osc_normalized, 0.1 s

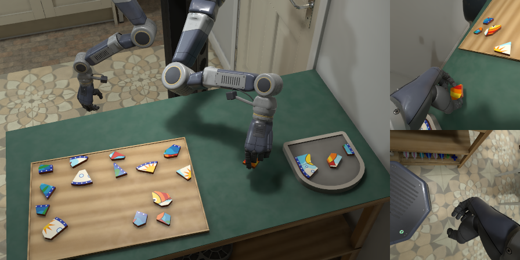R 171 -295 544, -56 0 -83, 83 0 -56, 32, tips 15 23 124, 21 70 125, 4 70 125, -12 70 122, -28 73 109. L 419 530 884, 0 -1 -100, -97 -24 1, 19, tips 15 -23 124, 15 -71 125, 6 -45 63, -10 -42 56, -22 -42 51. Base. Camera 1272 820 1984, -59 -33 -74, -48 88 -2

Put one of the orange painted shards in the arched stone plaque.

[0.000, 0.000, 0.000, 0.000, 0.000, 0.000, 0.34, 0.000, 0.000, 0.000, 0.000, 0.000, 0.000, 0.000, 0.000, 0.000, 0.000, 0.000, 0.000, 0.000, 0.000, 0.000, -0.116, 0.132, 0.001, -0.004, 0.003, -0.020, 0.90, 0.000, 0.000, 0.000, 0.000, 0.000, 0.000, 0.000, 0.000, 0.000, 0.000, 0.000, 0.000, 0.000, 0.000, 0.000, 0.000, 0.000, 0.000]
